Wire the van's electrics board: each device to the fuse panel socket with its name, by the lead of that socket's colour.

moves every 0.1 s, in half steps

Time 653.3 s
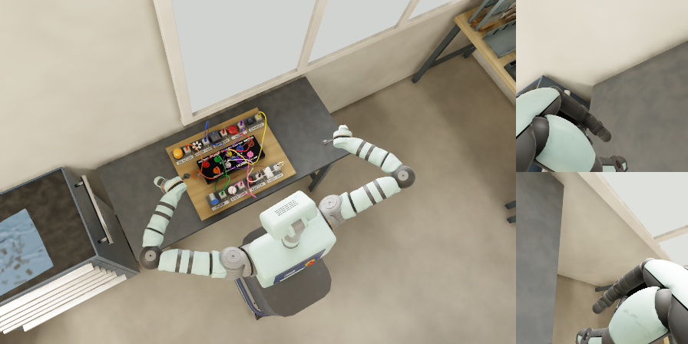C570 R633908442525597495521500598011t513523605i513556606m505537562e673849373 L428918379500600501588501453010t513477604i513444605m506464562e431871294

L474480392485494505500
L474480392485494505500
L474478392485494505500
L474478395485492505500
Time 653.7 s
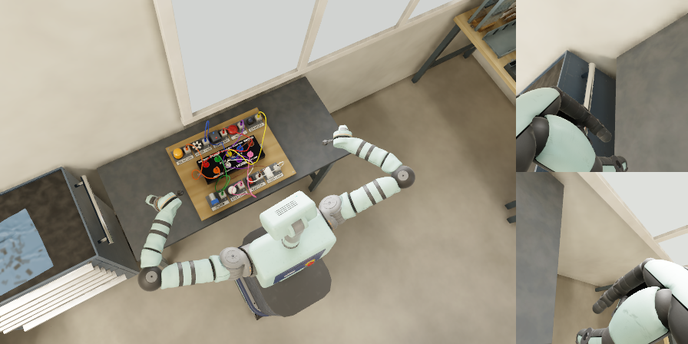C570 R633908441525597495521500598011t513523605i513556606m505537562e673849373 L421913353495599489591500457010t513477604i513444605m506464562e434863275

L474478395485492505500
L472480394485494505500
L474480401486494506500
L479482413487494505500
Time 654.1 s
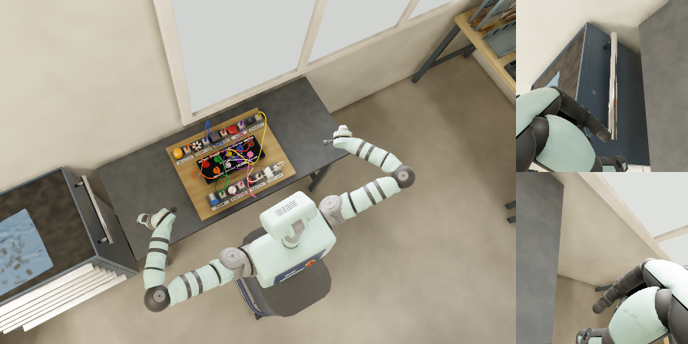C570 R633908441525597495521500598011t513523605i513556606m505537562e673849373 L415909331491597479592500462010t513477604i513444605m506464562e443855258

L484486434
L491490457496498502500
L496494478
hold
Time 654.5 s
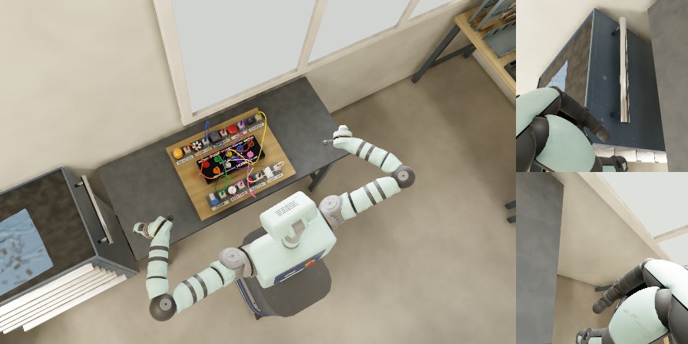C570 R633908441525597495521500598011t513523605i513556606m505537562e673849373 L413908323490597477593500463010t513477604i513444605m506464562e449852251

hold
hold
hold
hold
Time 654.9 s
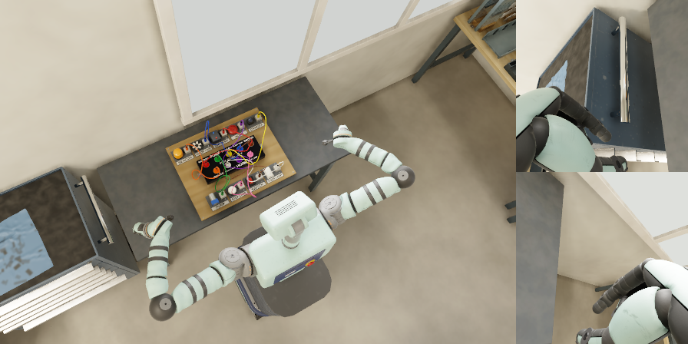C570 R633908442525597495521500598011t513523605i513556606m505537562e673849373 L413908323491597476593500463010t513477604i513444605m506464562e449852251

hold
hold
hold
hold
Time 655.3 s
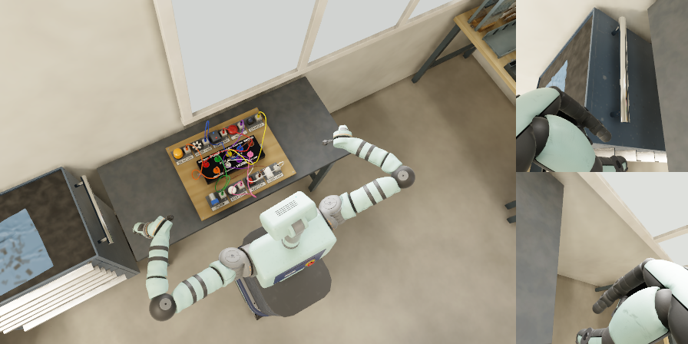C570 R633908441525597495521500598011t513523605i513556606m505537562e673849373 L413908323491597476593500463010t513477604i513444605m506464562e449852251

done
